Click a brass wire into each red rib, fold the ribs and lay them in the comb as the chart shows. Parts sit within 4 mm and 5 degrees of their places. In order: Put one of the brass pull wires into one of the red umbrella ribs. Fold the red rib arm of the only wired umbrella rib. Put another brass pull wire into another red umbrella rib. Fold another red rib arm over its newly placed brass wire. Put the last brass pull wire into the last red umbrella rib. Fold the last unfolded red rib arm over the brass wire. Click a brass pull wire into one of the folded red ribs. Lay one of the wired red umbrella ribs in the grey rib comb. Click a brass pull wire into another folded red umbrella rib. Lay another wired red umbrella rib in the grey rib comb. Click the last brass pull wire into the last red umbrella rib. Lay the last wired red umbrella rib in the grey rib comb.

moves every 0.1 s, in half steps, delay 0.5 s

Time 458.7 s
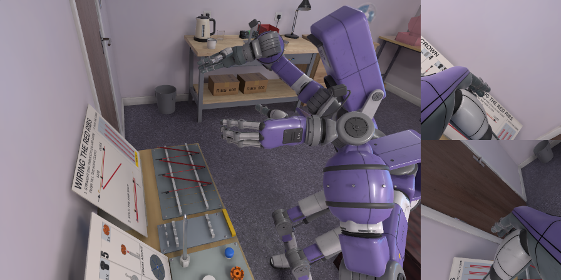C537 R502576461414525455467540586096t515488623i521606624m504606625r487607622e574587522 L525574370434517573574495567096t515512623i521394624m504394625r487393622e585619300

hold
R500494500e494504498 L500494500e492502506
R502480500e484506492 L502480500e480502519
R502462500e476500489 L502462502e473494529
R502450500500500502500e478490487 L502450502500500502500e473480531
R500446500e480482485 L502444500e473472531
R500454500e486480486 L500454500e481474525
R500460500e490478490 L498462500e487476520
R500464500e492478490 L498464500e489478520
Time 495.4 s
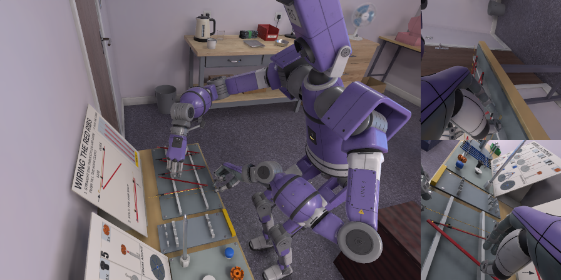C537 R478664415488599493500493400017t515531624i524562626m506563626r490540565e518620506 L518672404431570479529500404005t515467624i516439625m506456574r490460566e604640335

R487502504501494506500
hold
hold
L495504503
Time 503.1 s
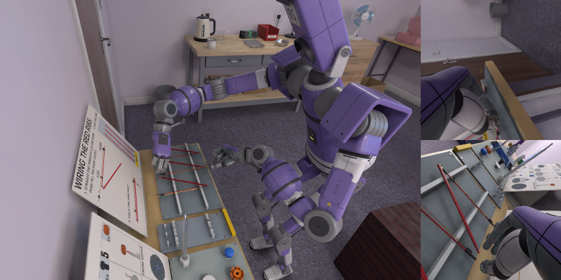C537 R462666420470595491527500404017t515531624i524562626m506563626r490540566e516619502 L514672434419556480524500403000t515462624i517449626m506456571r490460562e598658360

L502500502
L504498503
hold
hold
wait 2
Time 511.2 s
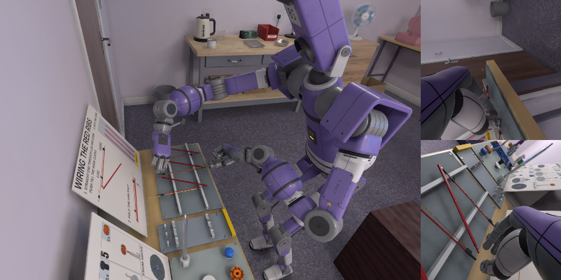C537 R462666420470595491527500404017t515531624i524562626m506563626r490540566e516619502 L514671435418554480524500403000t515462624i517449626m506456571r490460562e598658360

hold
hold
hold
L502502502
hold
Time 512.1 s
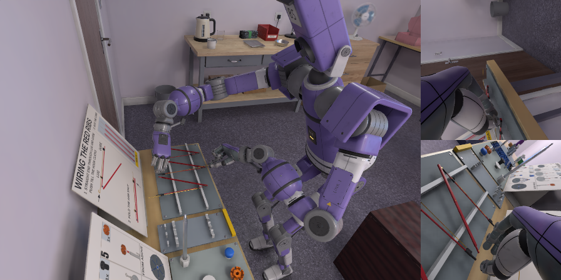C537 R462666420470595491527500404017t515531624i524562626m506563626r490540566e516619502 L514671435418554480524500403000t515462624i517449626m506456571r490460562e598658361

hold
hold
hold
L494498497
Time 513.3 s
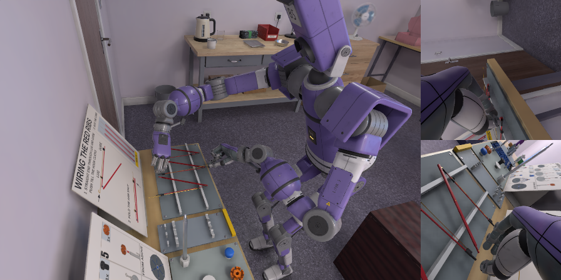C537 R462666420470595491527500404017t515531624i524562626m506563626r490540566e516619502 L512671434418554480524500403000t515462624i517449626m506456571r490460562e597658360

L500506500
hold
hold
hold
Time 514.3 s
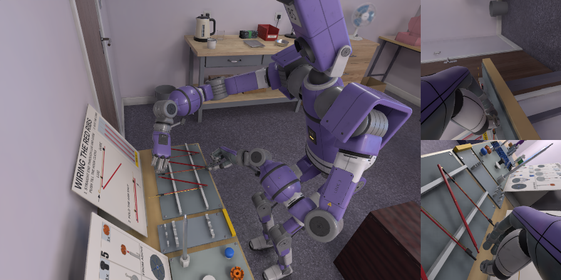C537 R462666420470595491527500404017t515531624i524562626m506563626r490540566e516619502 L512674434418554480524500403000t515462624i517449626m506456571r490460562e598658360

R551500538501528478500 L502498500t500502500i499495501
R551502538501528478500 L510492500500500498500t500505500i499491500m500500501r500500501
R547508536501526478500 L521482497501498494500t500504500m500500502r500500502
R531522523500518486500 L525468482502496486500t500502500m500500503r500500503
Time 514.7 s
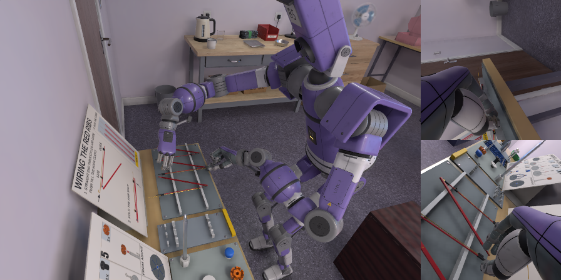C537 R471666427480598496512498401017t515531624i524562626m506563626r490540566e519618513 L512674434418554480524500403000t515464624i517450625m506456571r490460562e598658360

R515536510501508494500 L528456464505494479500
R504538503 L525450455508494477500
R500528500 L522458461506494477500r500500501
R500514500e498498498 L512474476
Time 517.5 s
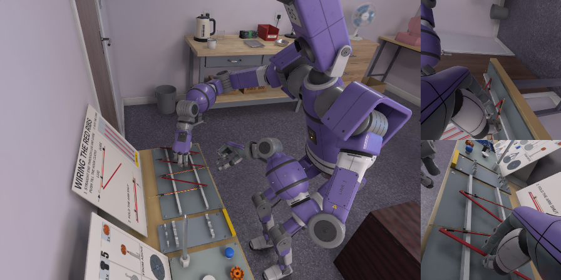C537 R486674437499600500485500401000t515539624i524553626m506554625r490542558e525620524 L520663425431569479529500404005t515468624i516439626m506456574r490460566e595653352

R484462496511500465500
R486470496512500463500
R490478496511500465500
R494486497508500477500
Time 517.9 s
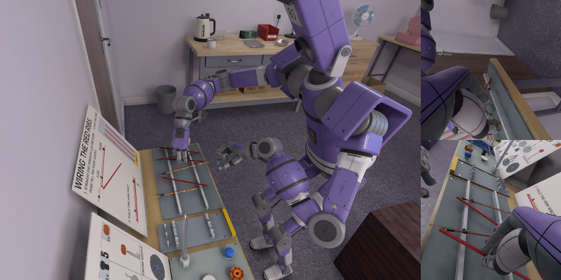C537 R484666437509600503487504401000t514538624i524553626m506554625r490542557e522617520 L521663425431569479529500404005t515468624i516439626m506456574r490460566e595653352

hold
hold
hold
hold
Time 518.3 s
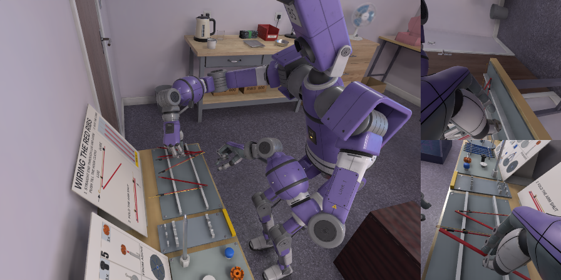C537 R483659436534594510490514402000t514538624i524553626m506554625r490542557e516614509 L520663425431569479529500404005t515468624i516439626m506456574r490460566e595653352

R500502500500500502500
R500510500496500514500
R500518500492500523500
R502520500491500529500
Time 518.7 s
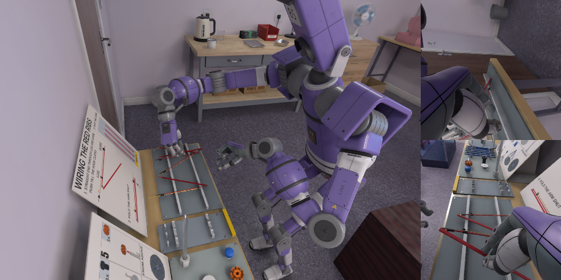C537 R483658436537592511490516402000t514538624i524553626m506554625r490542557e515613507 L521663425431569479529500404005t515468624i516439626m506456574r490460566e595653352

R502522502491500531500
R502524502489500531500e520508544
R502528500489500531500
R500528500489500529500
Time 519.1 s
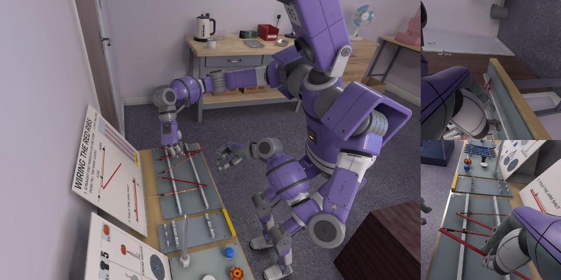C537 R482660436530595509489513401000t514538624i524553626m506554625r490542557e517614510 L520663425431569479529500404005t515468624i516439626m506456574r490460566e595653352

R500528500492500527500
R500518500495500517500
hold
hold
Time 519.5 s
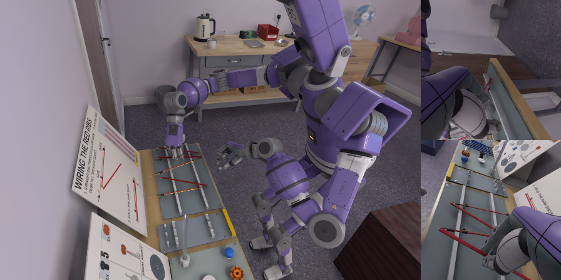C537 R482666436508600502487503401000t514538624i524553626m506554625r490542557e521616519 L521663425431570479529500404005t515468624i516439626m506456574r490460566e595653352

hold
hold
hold
hold
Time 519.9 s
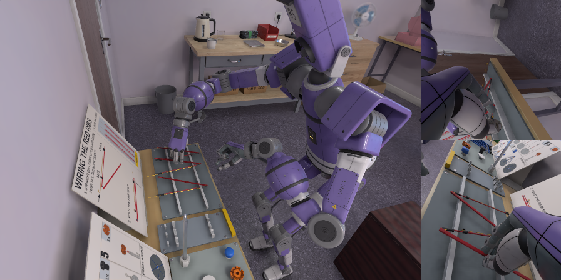C537 R481669436495600499487498401000t514538624i524553626m506554625r490542557e524619523 L520663425431569479529500404005t515468624i516439626m506456574r490460566e595653352

hold
hold
hold
hold
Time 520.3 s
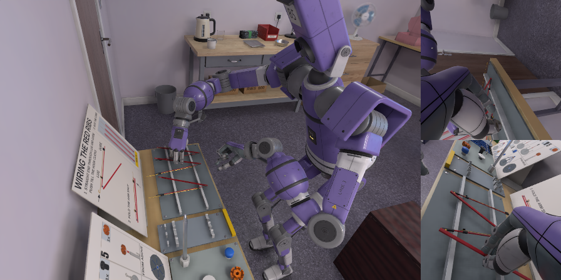C537 R481669436495600499487498401000t514538624i524553626m506554625r490542557e524619523 L520663425431569479529500404005t515468624i516439626m506456574r490460566e595653352

hold
hold
hold
hold
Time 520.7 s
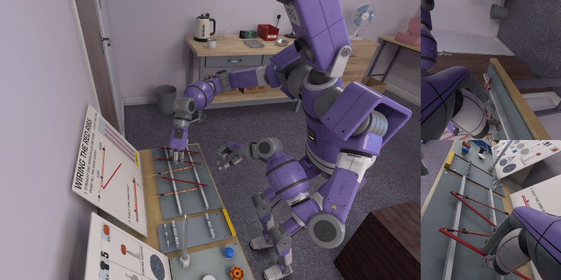C537 R481669436495600499487498401000t514538624i524553626m506554625r490542557e524619523 L520663425431569479529500404005t515468624i516439626m506456574r490460566e595653352

hold
hold
hold
hold
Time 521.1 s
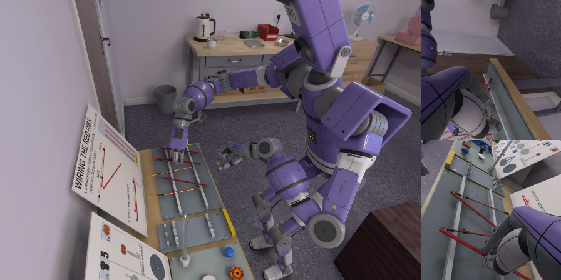C537 R481669436495600499487498401000t514538624i524553626m506554625r490542557e524619523 L520663425431569479529500404005t515468624i516439626m506456574r490460566e595653352

hold
hold
hold
hold
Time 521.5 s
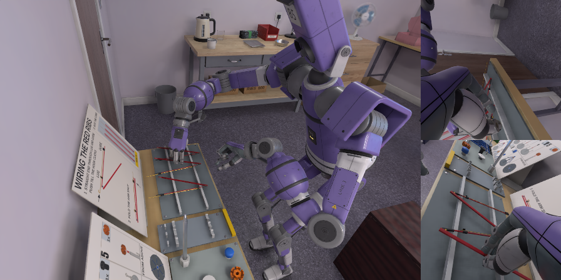C537 R481669436495600499487498401000t514538624i524553626m506554625r490542557e524619523 L520663425431569479529500404005t515468624i516439626m506456574r490460566e595653352

hold
hold
hold
hold
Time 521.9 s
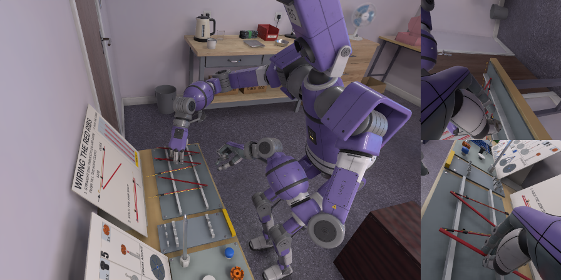C537 R481669436495600499487498401000t514538624i524553626m506554625r490542557e524619523 L520663425431569479529500404005t515468624i516439626m506456574r490460566e595653352

hold
hold
hold
hold
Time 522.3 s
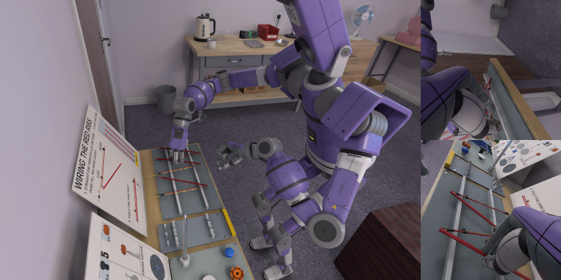C537 R481669436495600499487498401000t514538624i524553626m506554625r490542557e524619523 L520663425431569479529500404005t515468624i516439626m506456574r490460566e595653352

hold
hold
hold
hold
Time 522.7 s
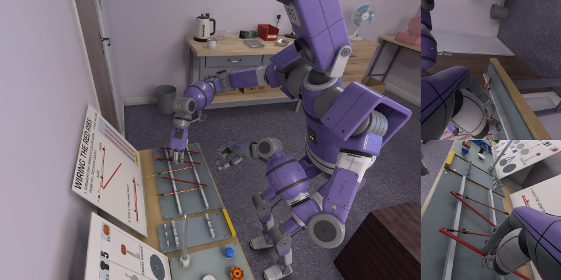C537 R481669436495600499487498401000t514538624i524553626m506554625r490542557e524619523 L520663425431569479529500404005t515468624i516439626m506456574r490460566e595653352

hold
hold
hold
hold
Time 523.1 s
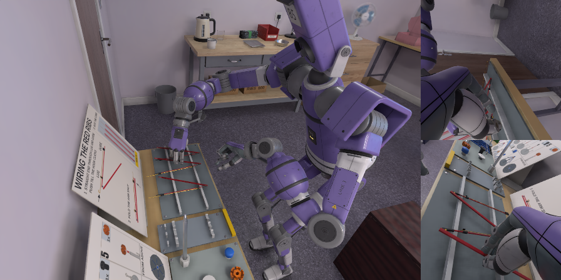C537 R481669436495600499487498401000t514538624i524553626m506554625r490542557e524619523 L520663425431569479529500404005t515468624i516439626m506456574r490460566e595653352

hold
hold
hold
hold
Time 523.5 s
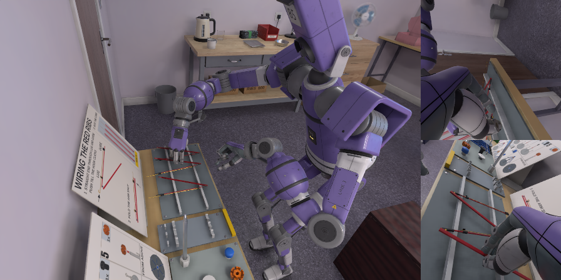C537 R481669436495600499487498401000t514538624i524553626m506554625r490542557e524619523 L520663425431569479529500404005t515468624i516439626m506456574r490460566e595653352

hold
hold
hold
hold
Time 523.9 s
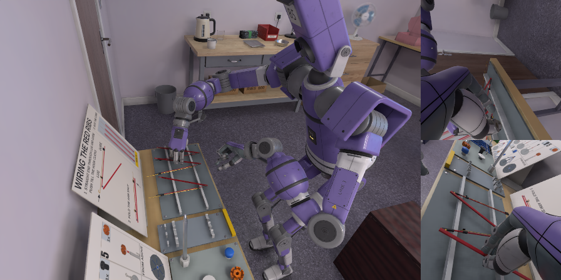C537 R481669436495600499487498401000t514538624i524553626m506554625r490542557e524619523 L520663425431569479529500404005t515468624i516439626m506456574r490460566e595653352

hold
hold
hold
hold
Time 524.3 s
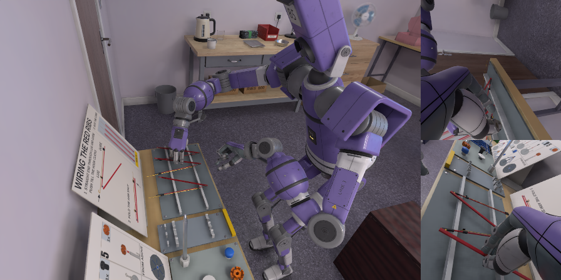C537 R481669436495600499487498401000t514538624i524553626m506554625r490542557e524619523 L520663425431569479529500404005t515468624i516439626m506456574r490460566e595653352

hold
hold
hold
hold
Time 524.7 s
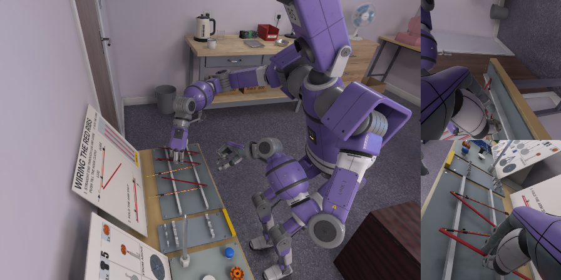C537 R481669436495600499487498401000t514538624i524553626m506554625r490542557e524619523 L520663425431569479529500404005t515468624i516439626m506456574r490460566e595653352

hold
hold
hold
hold
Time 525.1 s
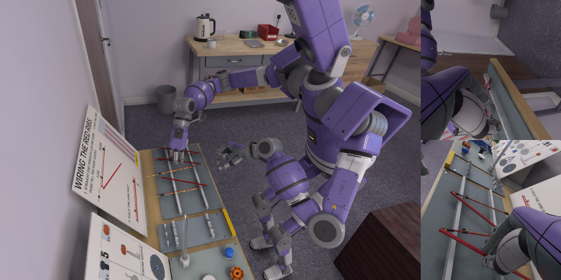C537 R481669436495600499487498401000t514538624i524553626m506554625r490542557e524619523 L520663425431569479529500404005t515468624i516439626m506456574r490460566e595653352

hold
hold
hold
R500502500498502500500
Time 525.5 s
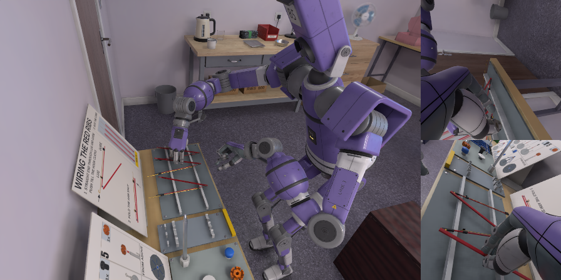C537 R481669436495600499487498401000t514538624i524553626m506554625r490542557e524619523 L520663425431569479529500404005t515468624i516439626m506456574r490460566e595653352

R500512498490510496500
R501520496485516494500
R503522496489514494500
R500516498
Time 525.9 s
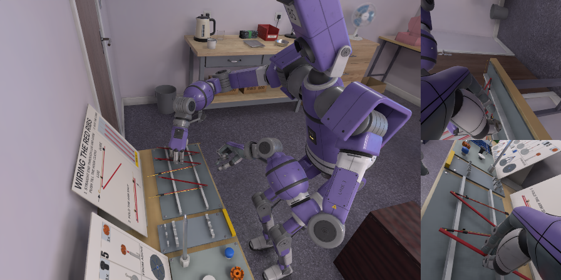C537 R481669436495600499487498401000t514538624i524553626m506554625r490542557e524619523 L520663425431569479529500404005t515468624i516439626m506456574r490460566e595653352

R500512500
R500508500
hold
hold
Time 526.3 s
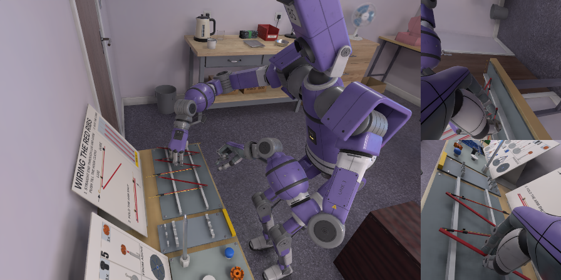C537 R481673435498600492479492403000t514538624i524553626m506554625r490542557e526621524 L520663425431569479529500404005t515468624i516439626m506456574r490460566e595653352

hold
hold
hold
Rr500501499 L497500506
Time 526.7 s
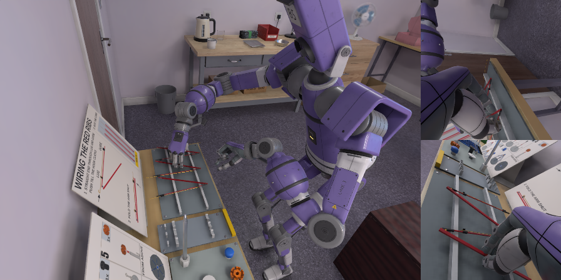C537 R481674435498600491478491403000t514538624i524553626m506554625r490542557e526622524 L521663425431569479529500404005t515468624i516439626m506456574r490460566e595653352

Rt501505498i499497499m500498499 L486502536500498500500
Rt500499500i500501500m500501500r500499500 L473504573
Rr500499501 L465504596500498500500
Rt500499500i500502500m500502500 L464504602500498500500
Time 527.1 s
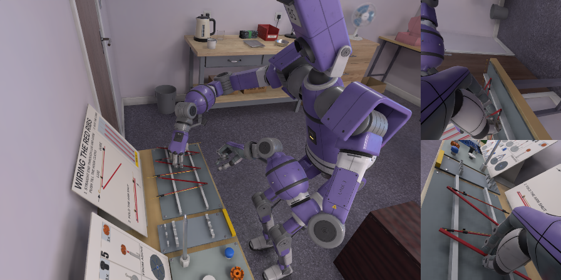C537 R481674435498600492478491403000t514538624i524553626m506554625r490542557e526622524 L521663425431569479529500404005t515468624i516439626m506456574r490460566e595653352

Rt500498500i500502500m500502500 L464504604500498500500
Rt500497500i500503500m500503500 L464504604500498500500
R500494500t501494500i500508500m500506500r500499504 L463504606500498500500
R500484500t501496500i500507500r500499505 L464506604e447480583
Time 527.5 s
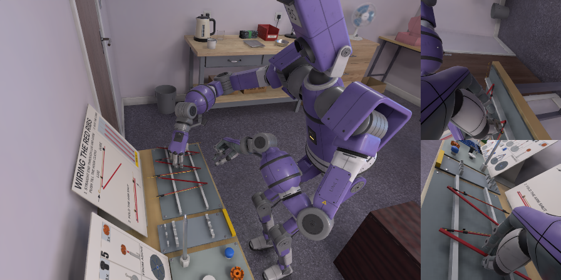C537 R481674435498600492478491403003t514537624i524554626m506556625r490542556e526622524 L516664437432570478530500405005t515468624i516439626m506456574r490460566e588657365

R500468500r500498506 L467510598502498500500e433462556
R496456501500498502500r500499505 L469514584e429452540
R481458505501490508500 L480528552e453464515
R466466509502480512500r500500502 L490538523e474480496
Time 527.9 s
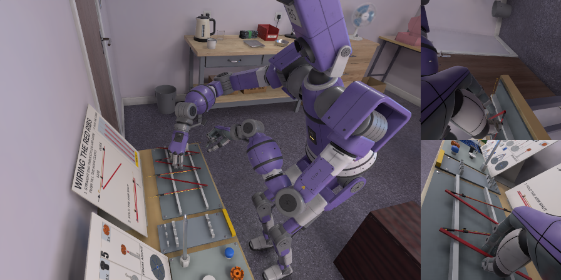C537 R481674435498600492478491403010t514534624i524558626m506559625r490542558e526622524 L508665459432570477532499405005t515468624i516439626m506456574r490460566e578659387

R456482509503474517500 L497530504e490494488
R456498511505472517500r500500501 Le497498491
R453504513505470517500 L500502498500500500500
R453504513503470517500
